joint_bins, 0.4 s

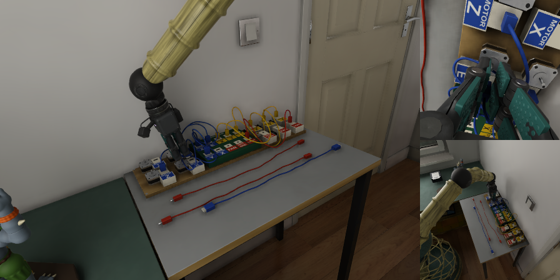R joints 120 -17 26 72 -30 -59 142, 814 125 799, -2 -23 -97, 100 -10 0, 10. Torso joints 546. Base. Camera 182 390 1174, 76 -46 -46, -56 -82 -11

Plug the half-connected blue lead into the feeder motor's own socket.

126 126 126 127 128 129 129 0 128 128 128 128
